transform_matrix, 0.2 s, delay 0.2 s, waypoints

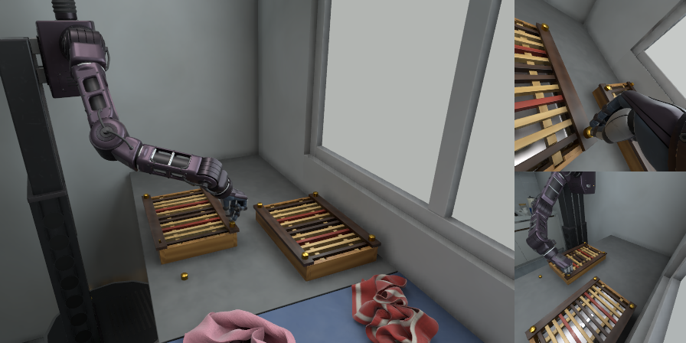R 349 -500 93, 0 0 -100, 92 39 0, 0, tips 13 34 105, 20 42 105, 5 42 106, -8 34 56, -18 33 50. Base. Camera -52 -1330 614, 47 80 -38, 86 -51 -1
matrix: -0.386 0.923 0.001 0.349 0.923 0.386 -0.005 -0.500 -0.005 -0.001 -1.000 0.093; gripper: 0.000; thumb: 0.013 0.034 0.105; index: 0.020 0.042 0.105; middle: 0.005 0.042 0.106; ring: -0.008 0.034 0.056; little: -0.018 0.033 0.050
base: 0.000 0.000 0.000

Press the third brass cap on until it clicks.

matrix: -0.386 0.923 0.002 0.349 0.923 0.386 -0.005 -0.500 -0.005 0.000 -1.000 0.089; thumb: 0.014 0.046 0.100; index: 0.018 0.036 0.102; middle: 0.005 0.036 0.102; ring: -0.008 0.034 0.053; little: -0.017 0.033 0.048
